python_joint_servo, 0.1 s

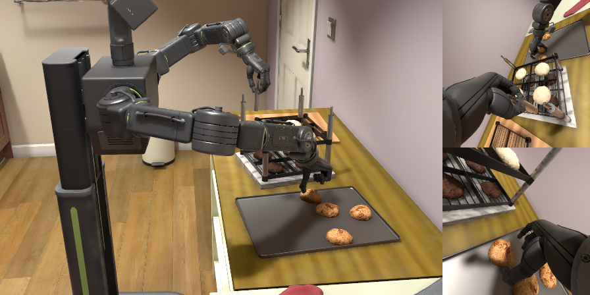R joints 99 44 -115 95 85 -34 16, 583 -144 904, 0 0 -100, 78 63 0, 43, tips 13 1 100, 13 77 100, 6 37 62, -9 34 55, -18 33 50. L joints 110 63 -87 125 92 -69 30, 446 161 1099, 0 1 -100, -81 59 0, 9, tips 13 -29 104, 20 -51 105, 5 -50 105, -9 -36 47, -18 -35 43. Torso joints 690. Camera 319 -1362 1551, 0 92 -39, 100 -1 -1
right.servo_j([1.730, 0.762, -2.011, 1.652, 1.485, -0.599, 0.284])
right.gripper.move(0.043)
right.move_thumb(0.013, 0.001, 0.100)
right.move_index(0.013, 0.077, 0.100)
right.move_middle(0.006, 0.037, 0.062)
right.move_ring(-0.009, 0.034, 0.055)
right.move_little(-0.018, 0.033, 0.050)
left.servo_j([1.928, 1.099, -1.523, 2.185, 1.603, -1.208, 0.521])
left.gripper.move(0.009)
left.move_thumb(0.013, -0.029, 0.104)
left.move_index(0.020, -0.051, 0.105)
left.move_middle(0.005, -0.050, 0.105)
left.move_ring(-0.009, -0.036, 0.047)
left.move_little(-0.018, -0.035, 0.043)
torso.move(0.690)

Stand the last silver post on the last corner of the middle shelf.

right.servo_j([1.730, 0.763, -2.012, 1.653, 1.485, -0.599, 0.284])
right.move_thumb(0.013, 0.002, 0.100)
right.move_little(-0.018, 0.032, 0.049)
left.servo_j([1.911, 0.905, -1.540, 2.144, 1.578, -1.143, 0.565])
left.gripper.move(0.000)
left.move_thumb(0.014, -0.042, 0.100)
left.move_index(0.019, -0.044, 0.103)
left.move_middle(0.004, -0.044, 0.102)
left.move_ring(-0.009, -0.035, 0.047)
